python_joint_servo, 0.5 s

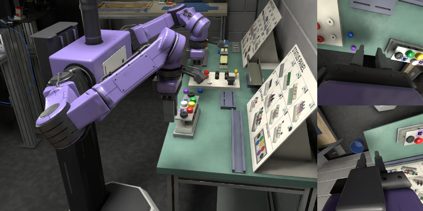R joints 105 63 104 113 -14 -145 -71, 422 -259 182, 0 0 -100, -6 100 0, 28. L joints 112 54 86 120 -33 -116 -67, 409 166 116, 1 -1 -100, 12 -99 1, 36. Torso joints 658. Camera 662 -1039 672, -29 82 -49, 95 31 -4
right.servo_j([1.825, 1.108, 1.813, 1.979, -0.245, -2.539, -1.243])
right.gripper.move(0.028)
left.servo_j([1.951, 0.940, 1.507, 2.101, -0.579, -2.030, -1.176])
left.gripper.move(0.036)
torso.move(0.658)

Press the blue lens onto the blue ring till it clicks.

right.servo_j([1.825, 1.109, 1.813, 1.979, -0.246, -2.540, -1.244])
left.servo_j([1.846, 1.235, 1.446, 2.222, -0.766, -1.983, -1.370])
